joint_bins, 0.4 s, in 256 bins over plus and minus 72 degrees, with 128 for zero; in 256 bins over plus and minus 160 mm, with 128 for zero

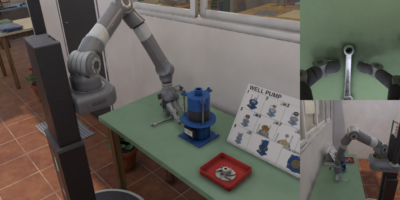R joints -35 57 -34 118 55 28 37, 506 2 20, 1 -11 -99, -1 -99 11, 31, tips 0 -30 158, 30 124 157, 0 24 160, -30 124 157. Torso joints 840. Camera -330 -1245 891, 44 78 -45, 85 -53 -8

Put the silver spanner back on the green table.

143 113 147 137 116 109 81 45 128 131 127 128 128 128 128 128 128 128 128 128 128
